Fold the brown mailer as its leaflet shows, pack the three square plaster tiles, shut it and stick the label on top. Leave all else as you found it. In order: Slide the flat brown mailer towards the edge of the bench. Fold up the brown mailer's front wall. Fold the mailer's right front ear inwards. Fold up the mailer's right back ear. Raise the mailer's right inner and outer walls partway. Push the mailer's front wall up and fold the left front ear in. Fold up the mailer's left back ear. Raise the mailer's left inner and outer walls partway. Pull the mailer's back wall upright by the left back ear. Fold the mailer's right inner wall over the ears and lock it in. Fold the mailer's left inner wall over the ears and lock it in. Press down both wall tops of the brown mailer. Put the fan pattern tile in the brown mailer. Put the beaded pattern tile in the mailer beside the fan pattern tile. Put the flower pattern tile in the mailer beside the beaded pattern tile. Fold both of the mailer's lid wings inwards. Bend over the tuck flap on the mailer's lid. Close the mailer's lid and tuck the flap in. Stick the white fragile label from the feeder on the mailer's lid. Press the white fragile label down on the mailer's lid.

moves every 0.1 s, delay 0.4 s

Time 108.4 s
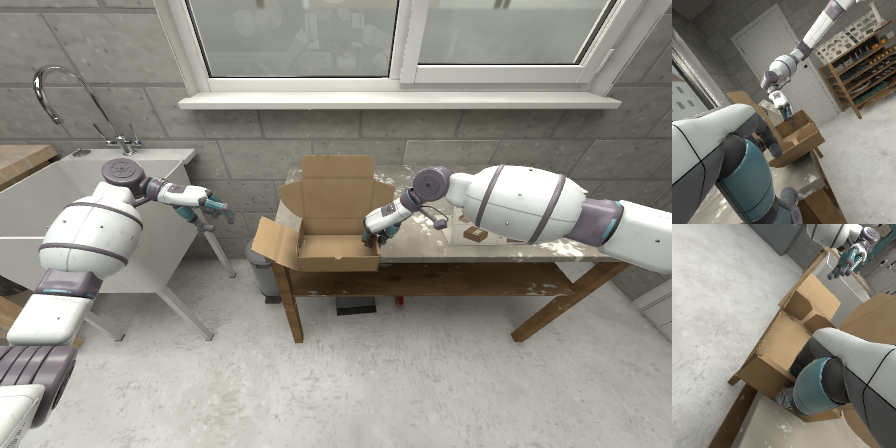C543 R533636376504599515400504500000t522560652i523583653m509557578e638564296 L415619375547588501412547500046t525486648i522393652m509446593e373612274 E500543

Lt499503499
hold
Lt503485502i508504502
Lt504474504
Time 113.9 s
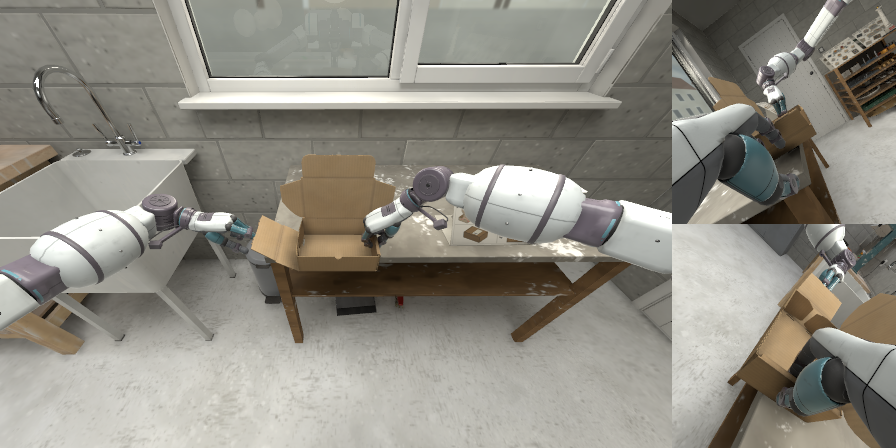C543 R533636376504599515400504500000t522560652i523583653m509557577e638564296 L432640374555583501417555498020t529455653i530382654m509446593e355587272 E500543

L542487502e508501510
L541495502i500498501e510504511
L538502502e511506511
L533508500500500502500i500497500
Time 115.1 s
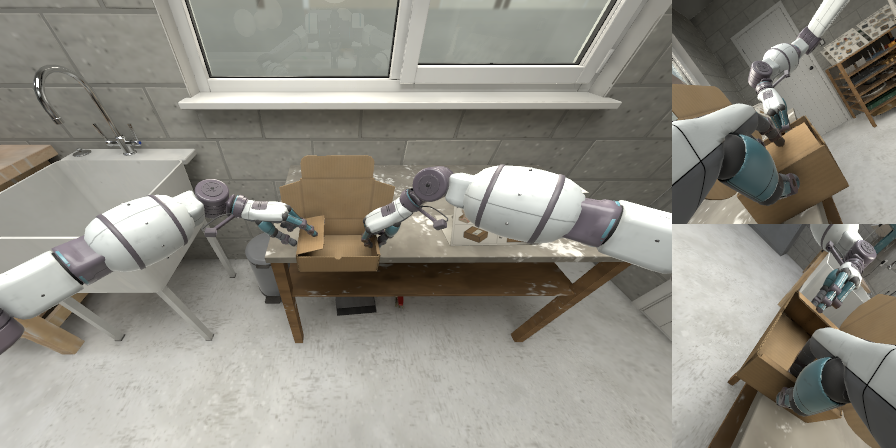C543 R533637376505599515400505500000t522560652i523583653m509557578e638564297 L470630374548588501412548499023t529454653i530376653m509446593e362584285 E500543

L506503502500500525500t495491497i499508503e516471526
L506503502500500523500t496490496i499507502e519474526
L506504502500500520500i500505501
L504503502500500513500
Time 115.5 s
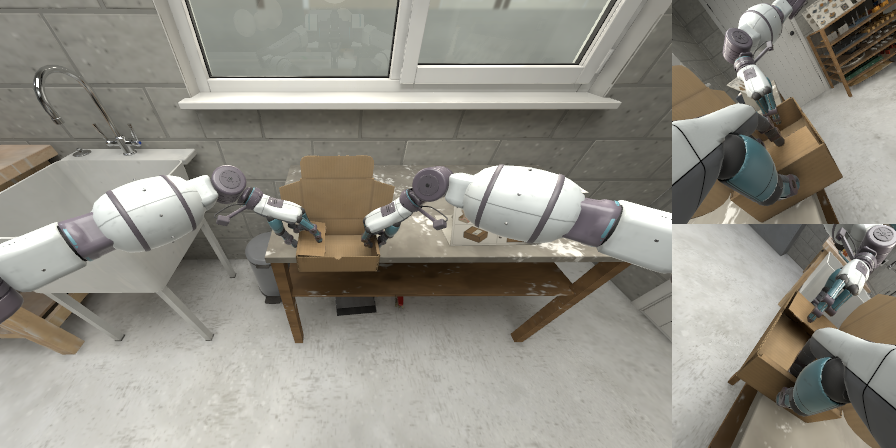C543 R533636376505599515400505500000t522560652i523583653m509557578e638564297 L471632374518598500402518498020t527455653i530382654m509446593e365572294 E500543

hold
hold
hold
L503504503502501503500t498498499i493509500m500500499
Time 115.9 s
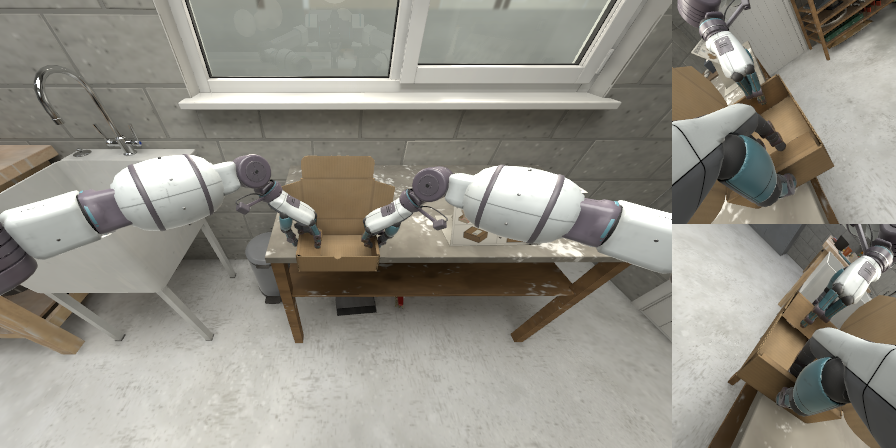C543 R533637376505599515400505500000t522560652i523583653m509557578e638564297 L472633374488599500401488498015t524452652i529388656m509446593e371563302 E500543

L503505505505502506500t500486494i495522499m500500496
L503506504507502507500t501476489i497533498
L502506502507500507500t502474488i501526498m500500496
R501512499 L502507500506500507500t502464486i502525494m500500496
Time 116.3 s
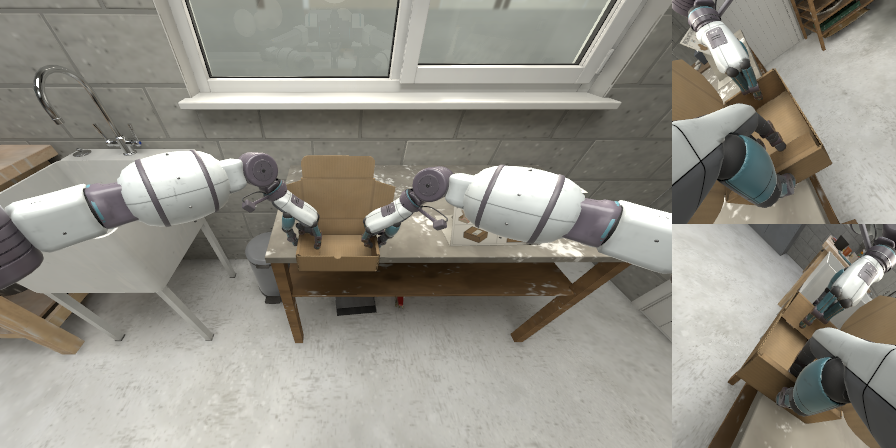C543 R533637376505599515400505500000t522560652i523583653m509557578e638564297 L472633374485599501401485498014t524452652i529388656m509446593e372563303 E500543

L503507500505500507500t502463487i502521494m500500496
L503507501503500506500m500500496
L502507501501500504500t504466485m500500496
Li503524494m500500496
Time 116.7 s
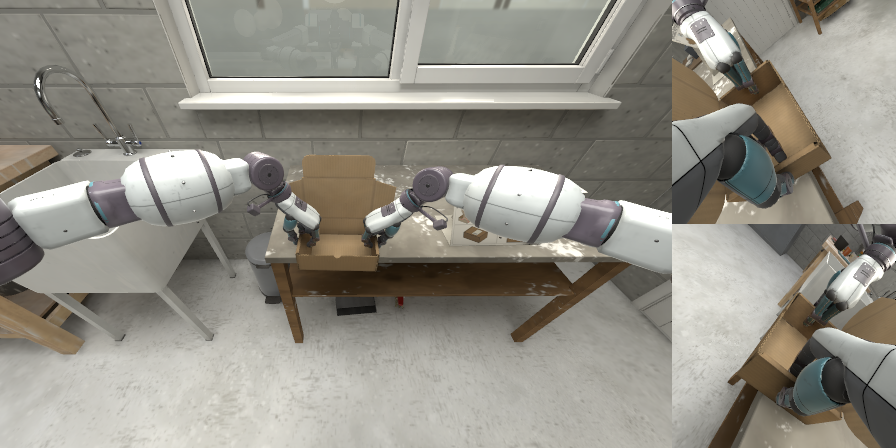C543 R533637376505599515400505500000t522560652i523583653m509557578e638565297 L471634375476596510403476496000t523448650i523410656m509446588e372561304 E500543

Lm500500496
L502508501
Lm500499498
L502508501499500501500
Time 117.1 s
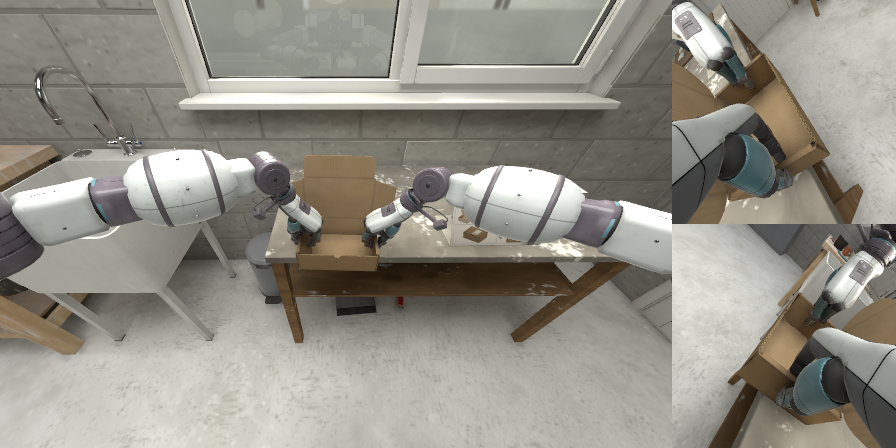C543 R533637376505599515400505501000t522560652i523583653m509556578e638565297 L471634375470594514405470495000t521446653i523409655m509446583e373560305 E500543

hold
Li503518495
Lt504471486
L504505500499501499500
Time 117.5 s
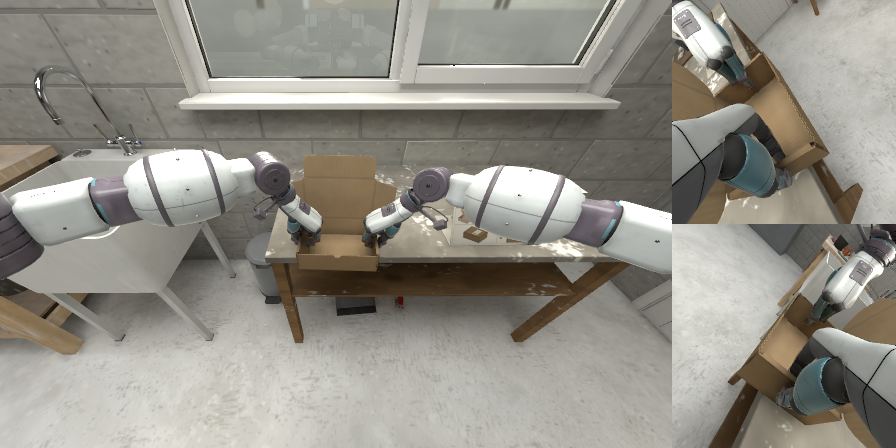C543 R533637376505599515400505501000t522560652i523583653m509556578e638565297 L471634376470594514405470495000t521444652i523413654m509445579e373560305 E500543

L501504501499503493500
L497502502499505487500e485508486
L497503503499505484500
L498506503499504484500
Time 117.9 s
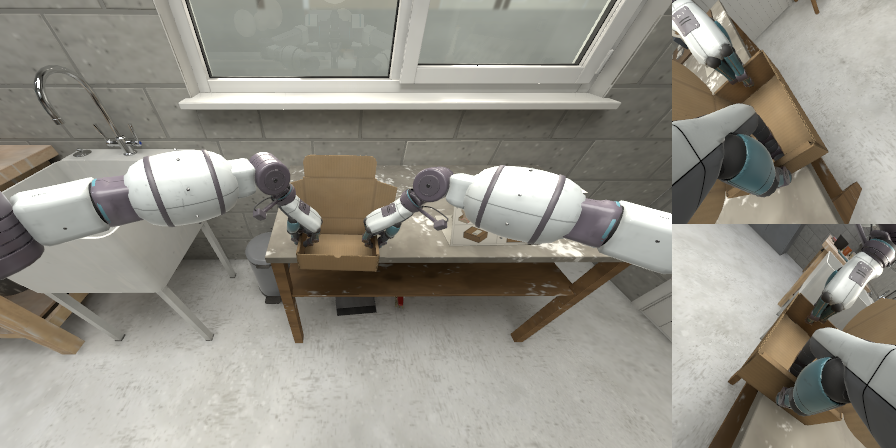C543 R533637376505599515400505501000t522560652i523583653m509556578e638564297 L470635376470594514405470495000t521443652i523418653m509445579e373560305 E500543

L500510502499502488500t504475487i503518495
L501514501499501494500
L503518501t504475487i502517495
L503522501
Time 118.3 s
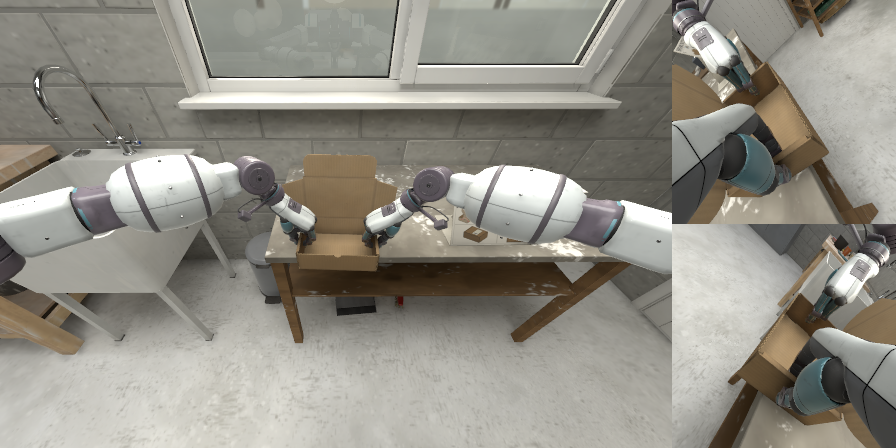C543 R533636376505599515400505501000t522560652i523583653m509556578e638564296 L469635376489598515401489501000t522440651i523416653m509445579e367564298 E500543

L502523501
L502525501
L502527501
L501527501
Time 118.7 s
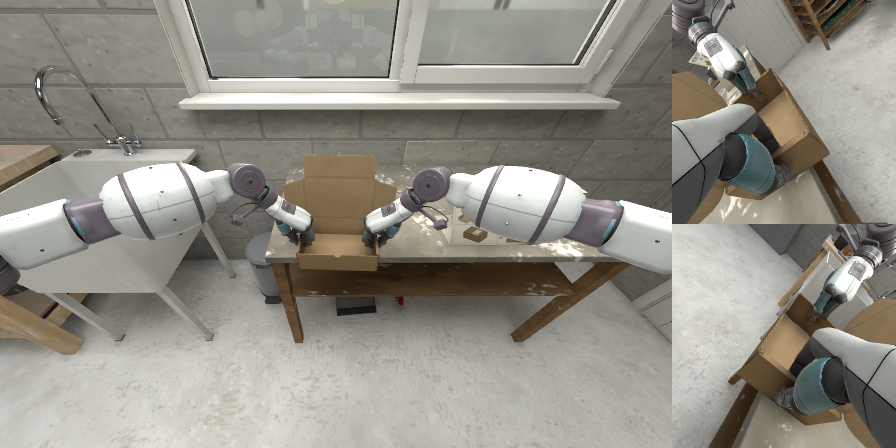C543 R533637376505599515400505501000t522560652i523583653m509556578e638565297 L469636377495599515400495502000t521440651i523416652m509445578e365567297 E500543

hold
hold
L501526501
hold
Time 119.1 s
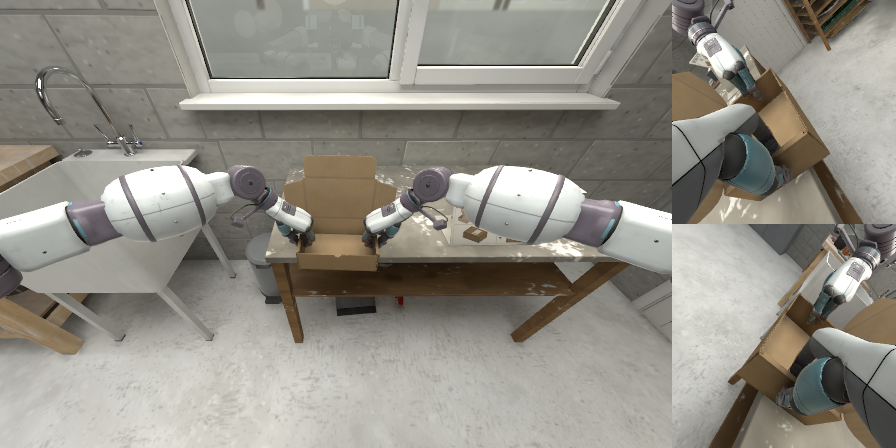C543 R533637376505599515400505501000t522560652i523583653m509556578e638565298 L469637377496599516400496502000t521441651i523417652m509444578e365568297 E500543

hold
R500505501 L500513502499500501500e501500501
R500500503500500500500 L500502503500500500500e499496500
R500499507501499500500 L500500505500499500500
R500499512501498500500 L501500507500497501500
R499499519500496500500e488499512 L501500510500495501500t504472487i503521494
R499499527500494500500e482499518 L501500514500494500500
R498500533500492500500 L501501517500493500500
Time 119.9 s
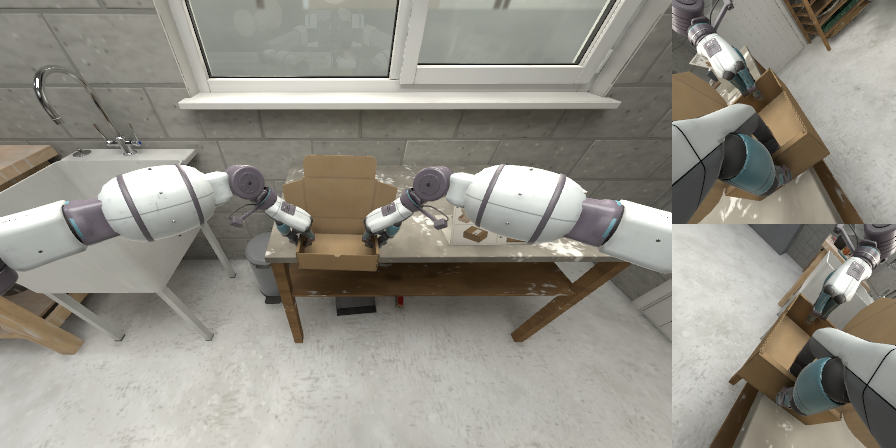C543 R533636376505599515400505501000t522560652i523584653m509556578e638564296 L469636376496599516400496502000t521440651i523416652m509444579e365566295 E500543

R499501537500491500500 L502502518500492500500
R499501538500491500500 L502501519500492500500
R498500538500492500500 L502501519500491500500
R498501536500492500500e467502523 L502501519501492500500
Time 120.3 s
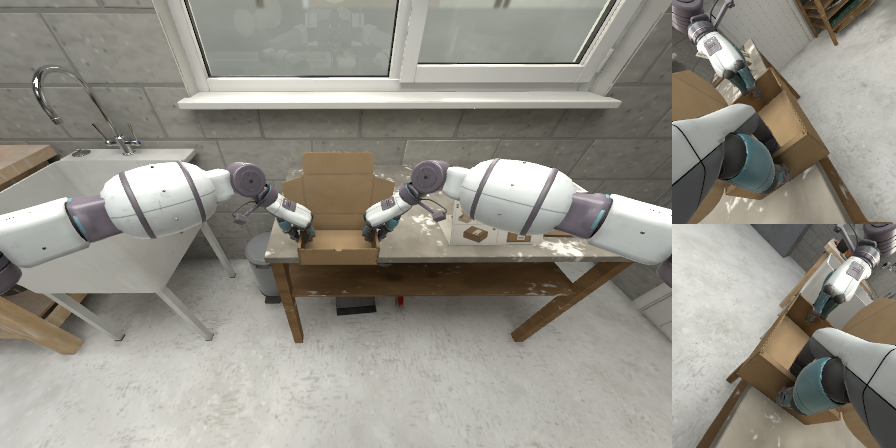C543 R533636385504599516400505494000t522560652i523584653m509556579e632564302 L469636381495599515400495495000t521439651i523416653m509444579e367566297 E500543

R498500534500492500500e467499522 L503501517501492500500
R497500529500494500500 L502501514501494500500
R497501522500495500500 L502501511500495500500
R498500515 L502501508500497500500
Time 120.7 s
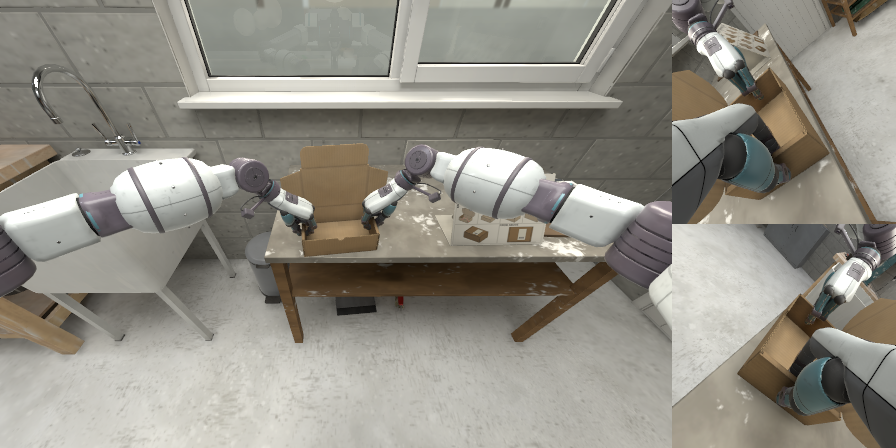C543 R533636400502599516402505482000t522560652i523584654m509556579e619567311 L469636388493599514402495482000t521439651i523416653m509444579e370566300 E500543

R499500509500498499500 L502501505501498500500
R499500504
hold
hold
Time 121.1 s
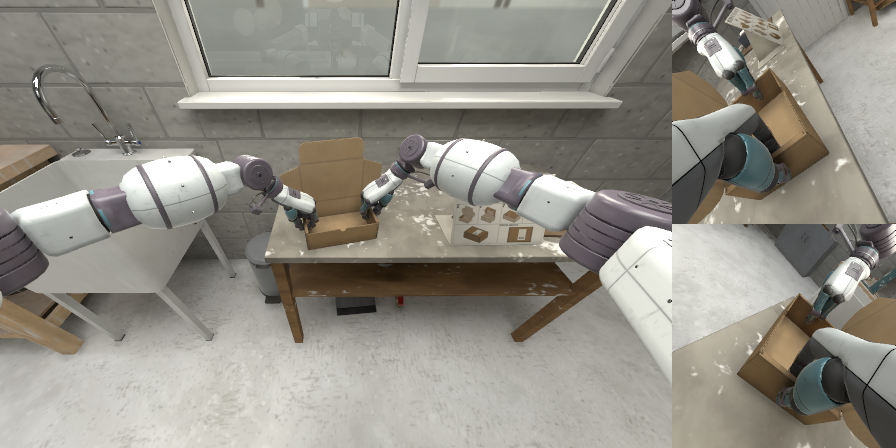C543 R532636411500599516404504474000t522560652i523584654m509556579e609567317 L470636394492599514403495474000t521439651i523416653m509444579e372566302 E500543

hold
Rt502515494i502489497 Lt502486494i501511498
Rt500499500i500499500 Lt501500500i500501500
Ri500501500 Lt500501500i500499500
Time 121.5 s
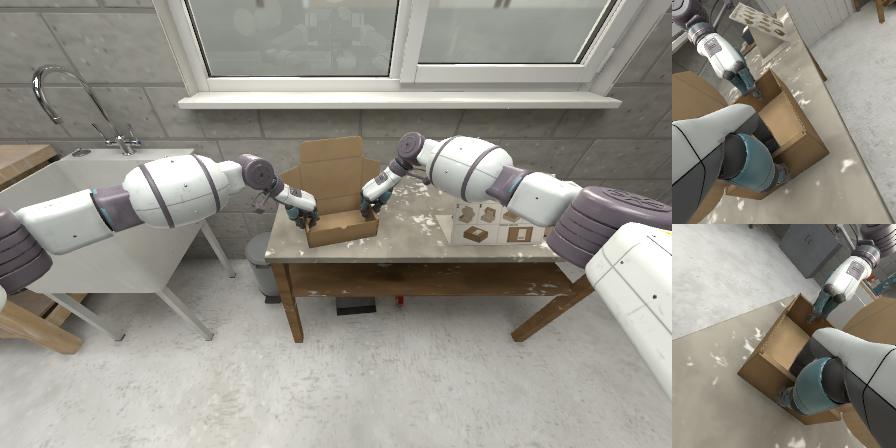C543 R532636412501599516404505473000t522560652i523584654m509556579e607567318 L470636395491599515404496473000t521439651i523416653m509444579e372566302 E500543

R499500500
Rt500500499i500501500 Lt500500499i500499500
Ri500501500 Li500499500
Rt500496499i499505500m500500501 Lt500505499i499495500m500500501
Rt500485500i499510500m500499506 Lt500516501i499488501m500501507
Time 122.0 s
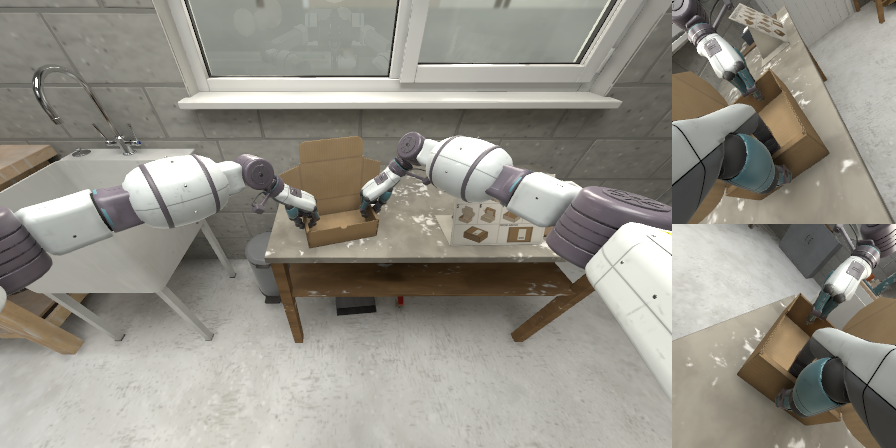C543 R532636412501599516404505473000t522557653i523586654m509556579e607567318 L470636395492599515404496473000t521442652i523414653m509445579e372566302 E500543

Rt499475500i499513501m500500507 Lt501525501i499485501m500503507
Rt499475501i499512501m500500507 Lt501524501m500501511
Rt500482501m500500507 Lt501518501i500495501m500499509
Rt500491501i500502500m500499507 Lt500510501m500498510
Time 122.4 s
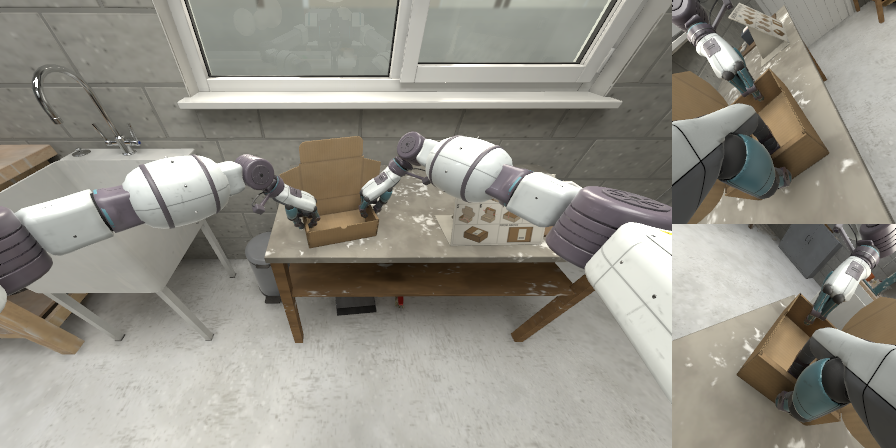C543 R532636412501599516404505473000t522553652i522591654m509555581e607567318 L470636395491599515404496473000t521447651i522408653m509445581e372566302 E500543

Ri500499500m500499506 L500503501i500501500m500498508
Ri500498500m500500505 L500504501i500502500m499498508
R500503501500500500500i500497500m500501505 Li500503500
Ri500497500 Li500503500
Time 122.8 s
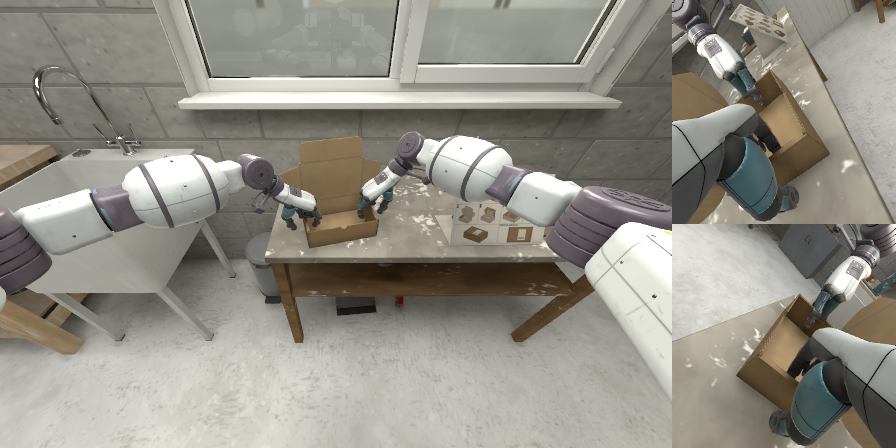C543 R532636413501599516404505473031t521527653i521602655m509554589e607567318 L470636395492599515404496473030t522472653i522397655m509446591e372566302 E500543

Ri500497500 Li500503500m500498504
Ri500497500 Li500503500
R500497501i500497500 L501498501i500503500m500498503
R500483501i500497500 L501484501i500503500e500488503
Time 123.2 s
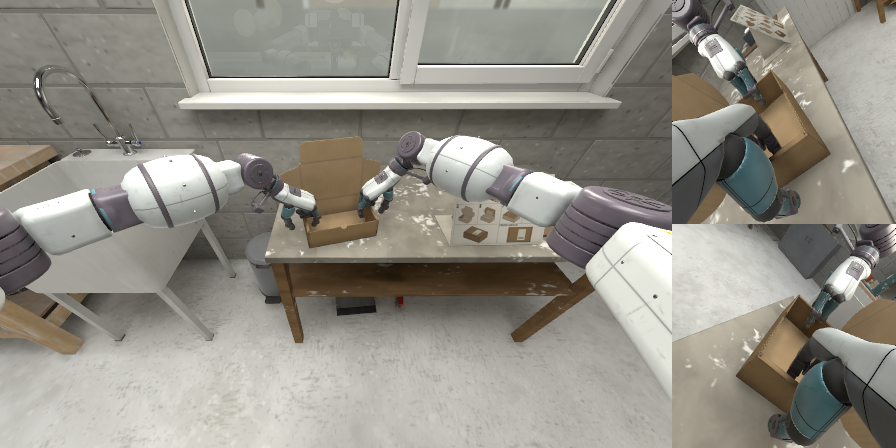C543 R532635413500599516404505473030t521526653i521599655m509554593e607567318 L470635395492598515404496473030t521474653i522401655m508446595e372566302 E500543

R500470501499500500500i500497500m500501501 L500471501498500500500i500503500m500499501e499482504
R502464501498500500500i500497500m500500498 L498463501497500499500i500503500m500500498
R505473504493501500500i500497500 L494472501494500497500i500503500
R509486511487502500500i500497500e472489516 L489486506489500494500i500503500m500501497
R509498512487502500500i500497500m500500499 L488499507488501494500i500503500
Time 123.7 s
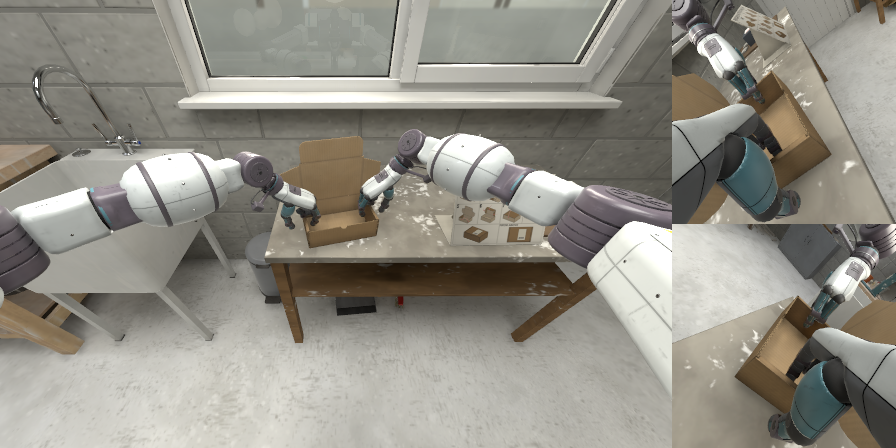C543 R532631412500599516404505473029t521526653i521595655m509555596e608564317 L471631395492599515404496473030t521475654i522404655m508444597e371562302 E500543

R504503508492501500500 L493503506492501496500i500503500m500501498
hold
Ri500499500
L501498498
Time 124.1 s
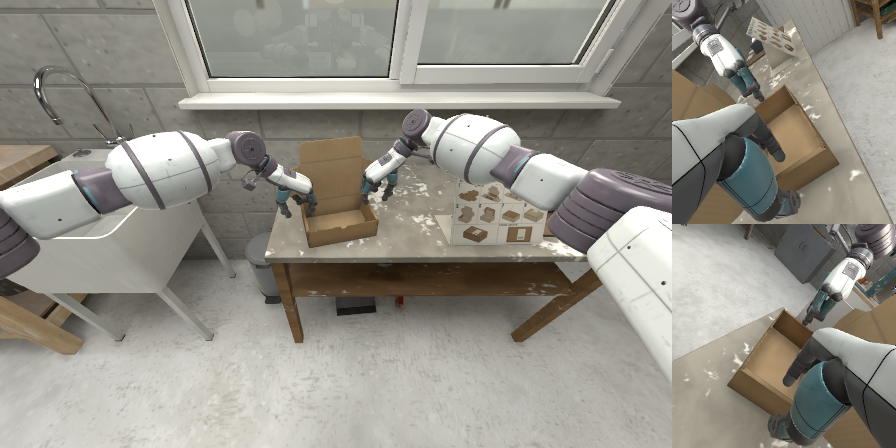C543 R535621415500600504403501474027t521526653i522592655m509554593e600560323 L468621396498600504404499474028t521474654i522407655m508445595e372561304 E500543

hold
hold
R500501500 L499501500
R500500498
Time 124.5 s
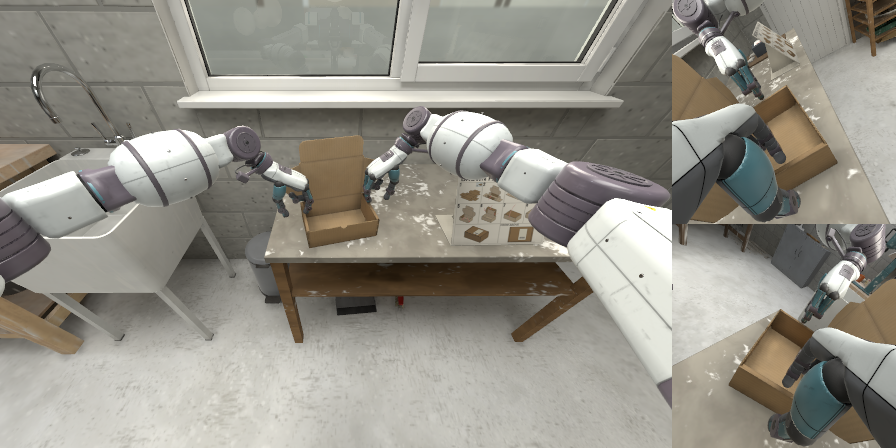C543 R535621415500600500403500475026t521526653i522591655m509555593e598559323 L467621396500600500403500475026t521474654i522410655m508446593e373562304 E500543

hold
hold
hold
R501506498 L500505498
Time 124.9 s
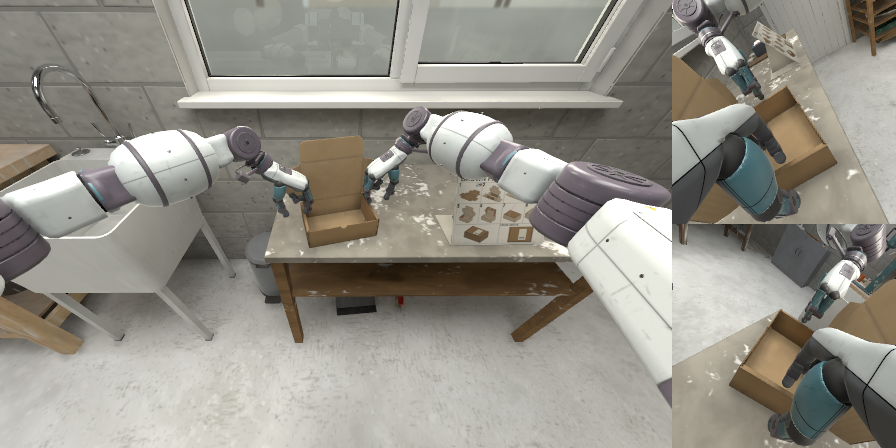C543 R535621415500600500403500475026t521526653i522590655m509555593e599559323 L467622396500600500403500474026t521474654i522410655m508446593e373561303 E500543

R502511496500501500500 L500510496
R502512496 L500512496
R501510499 L500509499
R501512500 L500505500
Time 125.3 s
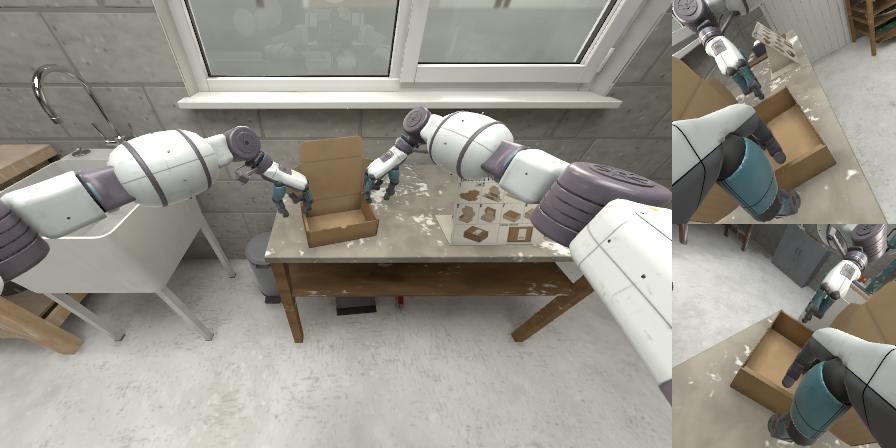C543 R535621415500600500403500475026t521526653i522590655m509555593e600560323 L467621396500600500403500474026t521474654i522410655m508446593e373562303 E500543

R501517500 L500505500500501500500
R502521500
R503524500
R504525501i499503501
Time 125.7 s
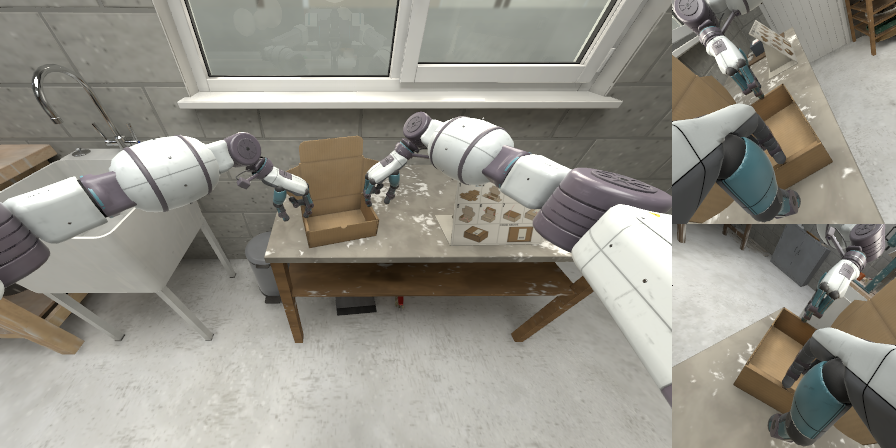C543 R536625414499600500403499475026t521526653i522590655m509555593e600562323 L467625395500600500403500474026t521474654i522410655m508446593e372564303 E500543

R504526501
R504526501i499504502
hold
Ri499504502
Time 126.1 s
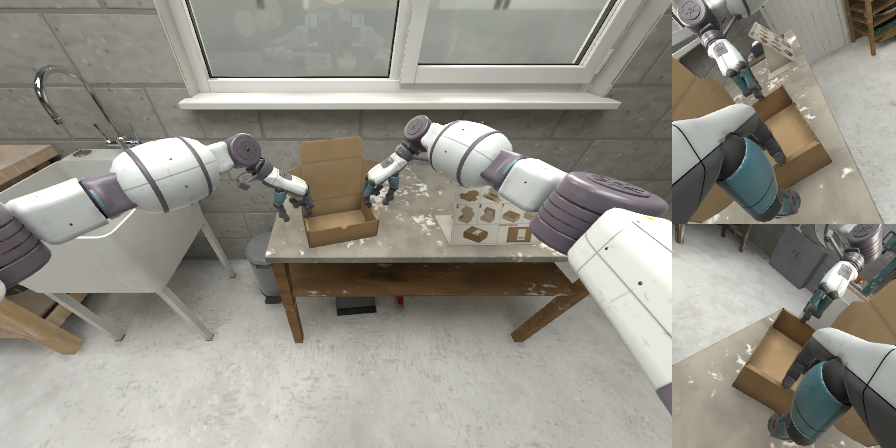C543 R535626415497600501403497475025t521526653i522588654m509555593e600564323 L467625395500600501403501475026t521474654i522410655m508446593e373564304 E500543

Ri499505502
hold
Ri499506502
L500506503
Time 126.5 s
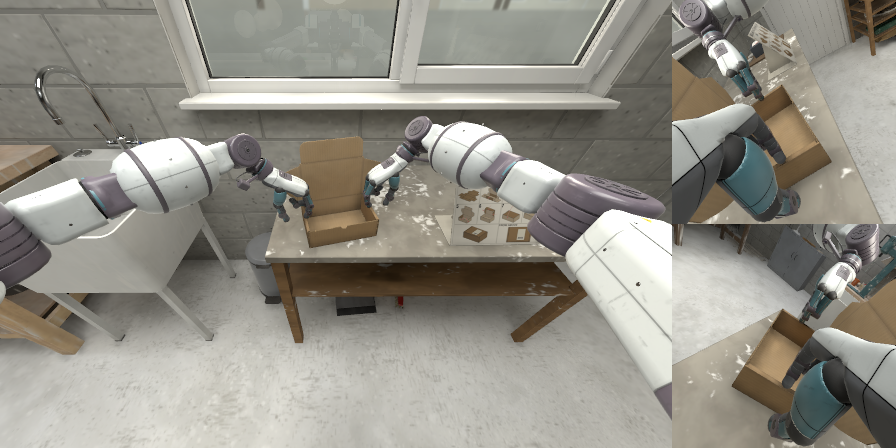C543 R535626415495600500403495475025t521526653i522588654m509555593e600564323 L467625395500600501403501475026t521474654i522410655m508446593e373564304 E500543

R502521500 L500511503
R501515500i499506502e501496500 L499516503
R501509500i499506502 L498520502
R501505501i499506502 L497523501e501503500
R500505501 L496525501
L496526501i499496502
R500504503i500499500
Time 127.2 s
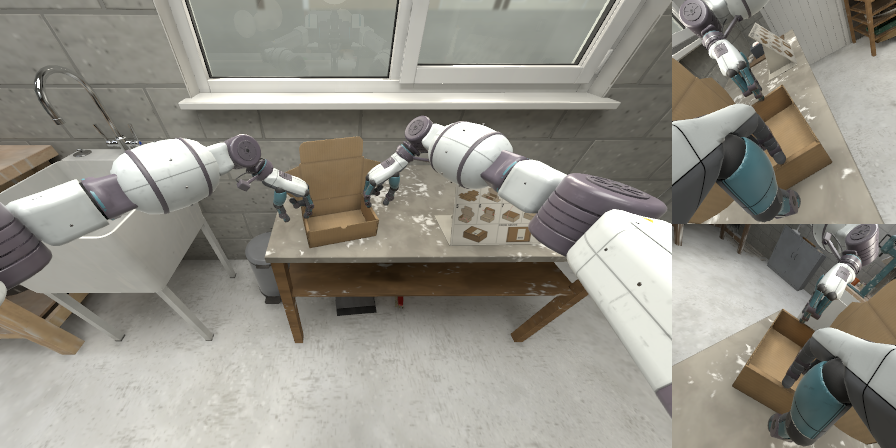C543 R535625415496600500403497476026t521526653i522590655m509555593e600562323 L467625395502600501403502475025t521474654i522412654m508446593e372565303 E500543

Li499495503
Ri501496499
Ri501496499 Li499494503
Ri501495499
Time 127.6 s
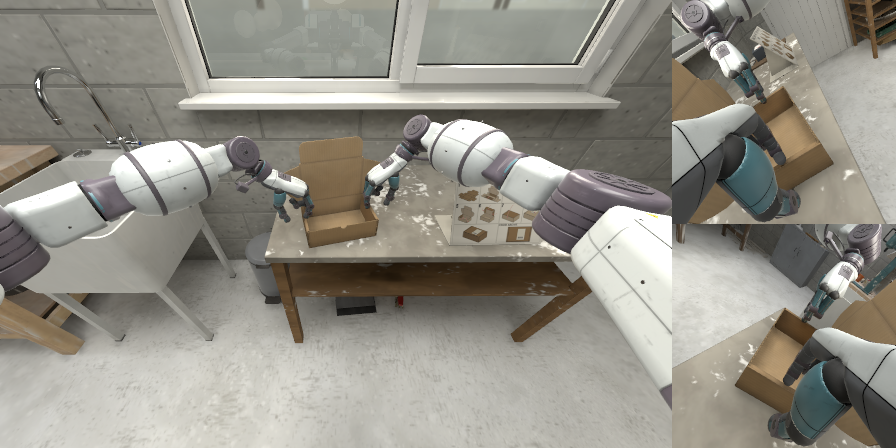C543 R536626414499600500403499475029t521526653i521596656m509555593e600562323 L467626396504600502403504475025t521474654i522412653m508446593e372565303 E500543

Ri501495499 Li499493502
R500501503i500494499 L497524501
R502486503i500494499 L496509499i499492501
R504469500500502500500i500495499 L493492496
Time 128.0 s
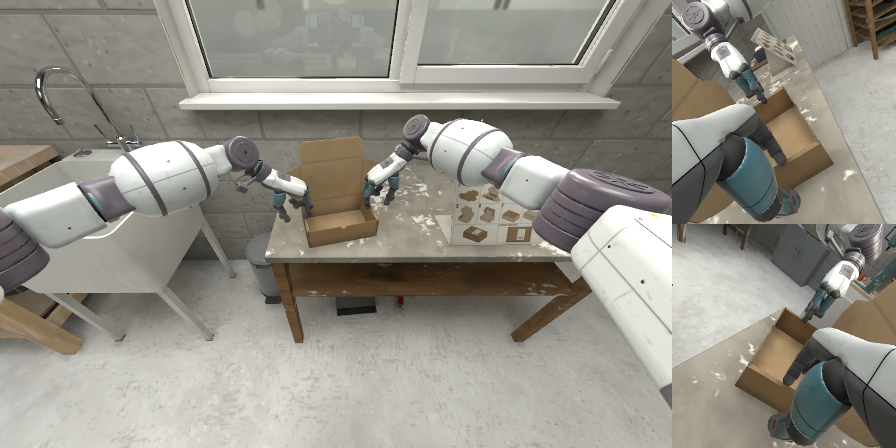C543 R536625414500600500403500475028t521526653i522594656m509555593e600562323 L467625396504600502403505476025t521474654i522412655m508446593e371565303 E500543

R502463491500510500500i500499500 L485482489
R499469478500519500500i500501500e546484477 L476476479499501503500i500499500e478482484
R498478469500526500500i500502500 L466482470500502502500i500504499e470485474
R496485466500530500500 L461490467500502501500i500505499e467492467
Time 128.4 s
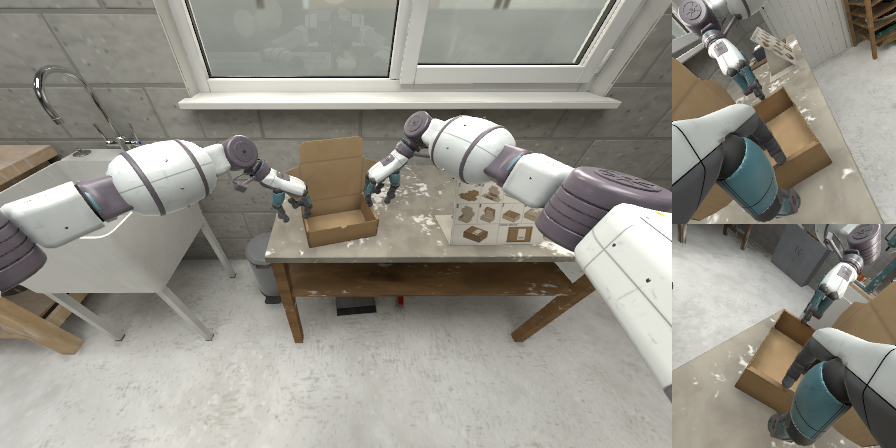C543 R537619413500600500403500476025t521526653i522588654m509555593e603559321 L466624393502600501403502475028t521474654i522406656m508446593e370564301 E500543

R495492467500531501500 L457498466499502500500e467496464
R494495469500530502500 L457499467499503500500e468494462
R495494469500530502500 L457498467499503500500
R495492467500530501500 L458497466499503500500
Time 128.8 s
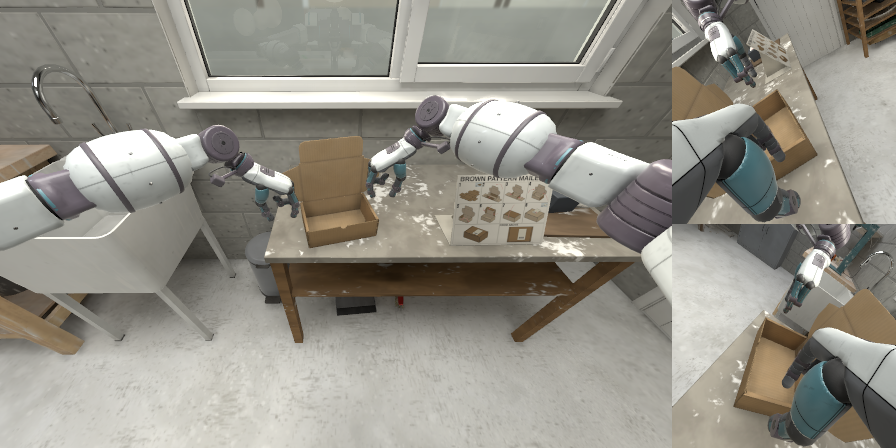C543 R536609403502600501400502510026t521526653i522590654m509555593e623553311 L453617383499600501403500477027t521474653i522408655m508446593e359559292 E500543

R495491467500530501500 L457498465
R494491468500530501500 L457498466499502500500
R495492469500531501500 L457498467499503500500e478490459
R495492469500531500500 L461498469e481490461
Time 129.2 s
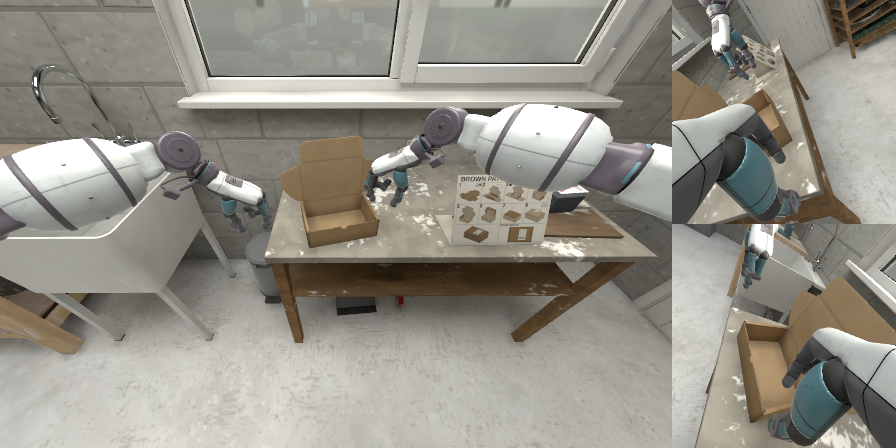C543 R534606390501600500414501551026t521526653i522590654m509555593e638546299 L436616369500600501402500481027t521474653i522409655m508446593e347557274 E500543

R495492469500530500500 L475498480e489493476
R495493471500528500500 L490500492499501500500
R497496482500519500500
hold
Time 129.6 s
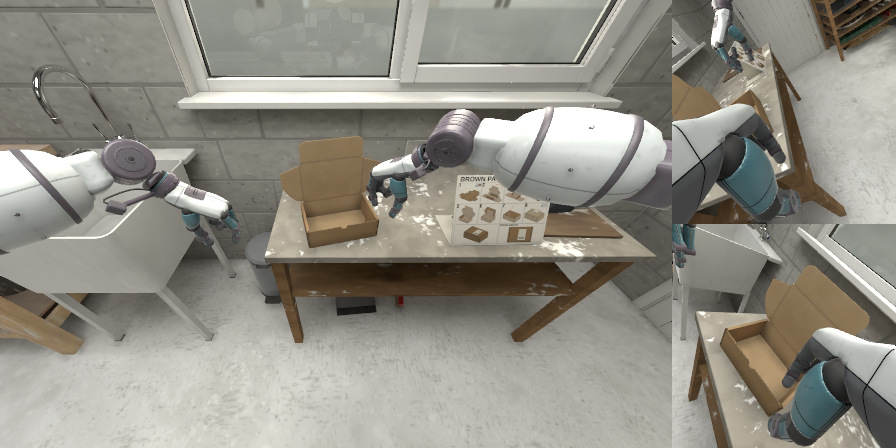C543 R532602377500600500444500583026t521526653i522590654m509555593e644542293 L419615355500600501401500483026t521474653i522409655m508446593e337553257 E500543

hold
hold
hold
hold
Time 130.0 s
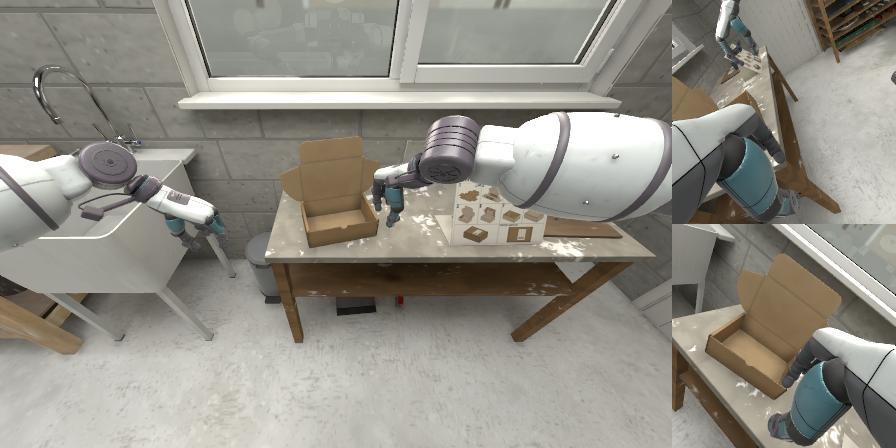C543 R531600368499600501468499595026t521526653i522590654m509555593e645541292 L416615353500600501401500484026t521474654i522409655m508446593e336553255 E500543

R500500499 L500500499
hold
R500499499
hold
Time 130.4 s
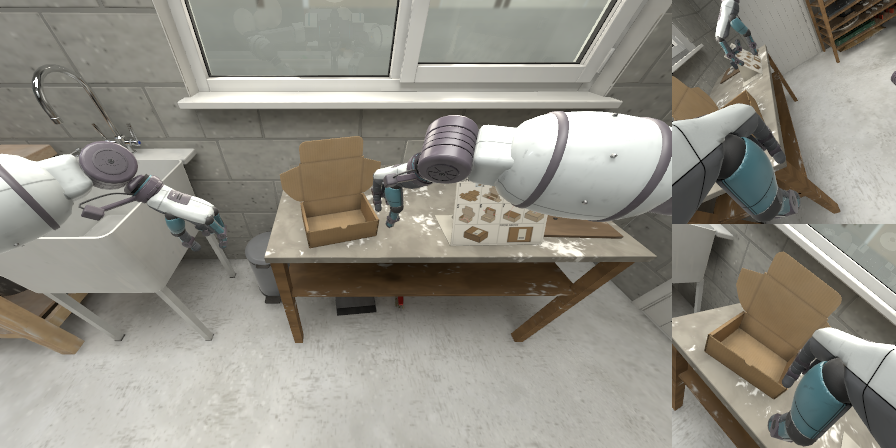C543 R531600368500600501468499595026t521526653i522590654m509555593e644541292 L416615353500600500401500484026t521474654i522409655m508446593e337553255 E500543

R500500500
hold
Rt500498500i499502501
Rt500490501i499512502
Rt500477502i499523502
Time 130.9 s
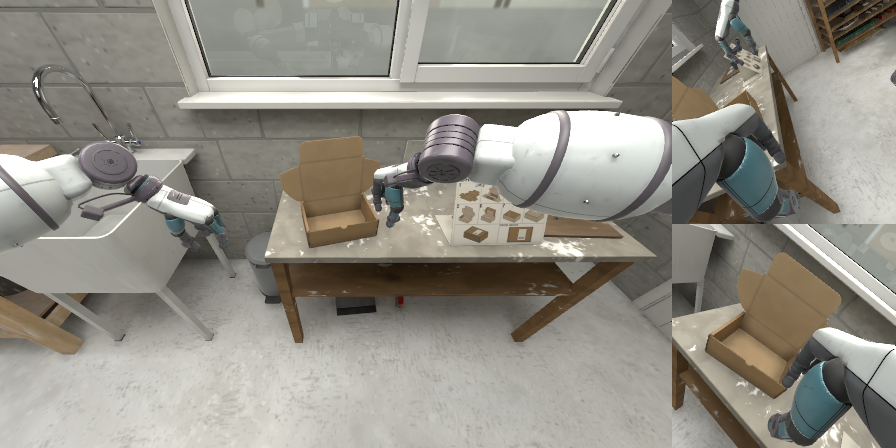C543 R531600368500600501468499595026t521526653i522590654m509555593e644541292 L416615353500600500401500484026t521474654i522409655m508446593e336552255 E500543

Rt500467499i500533498
Rt501474498i501525496
Rt501482496i501515496
Rt500491498i500506498
hold
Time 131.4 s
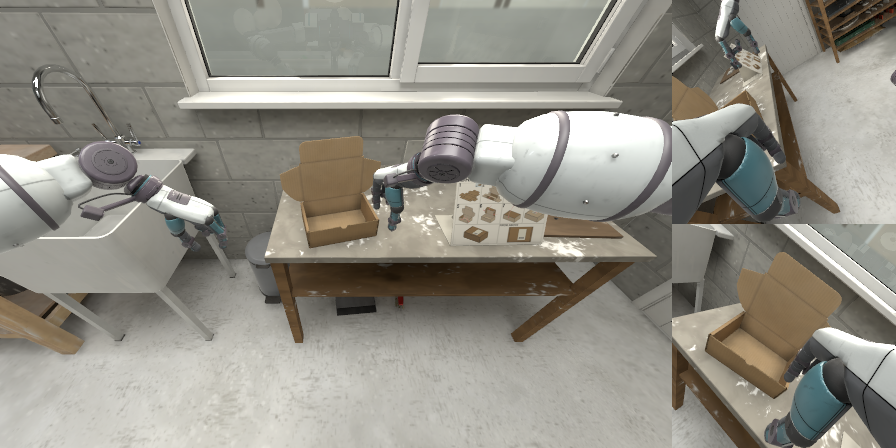C543 R531600368500600501468499595060t521504655i521614656m509555593e644541292 L416615353500600500401500484026t521474654i522409655m508446593e336552255 E500543

hold
hold
Lt500502500i500498500m500500502
Lt500512502i501487502m499499516
